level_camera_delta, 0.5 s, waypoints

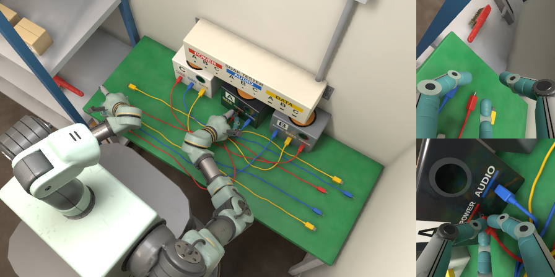R 46 1317 622, 54 52 66, -33 85 -40, 5, tips 0 -6 145, 11 5 147, -12 5 147. L -416 1301 701, -51 57 64, -36 -82 44, 45, tips 0 30 146, 26 -15 147, -27 -15 147. Base. Camera 1372, -3 93 38, 100 3 0

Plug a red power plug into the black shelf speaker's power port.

R505500506500500500510t500512493i469489478m531489478 L500500500500500500501t500500501i501500500m500500500 B500500500
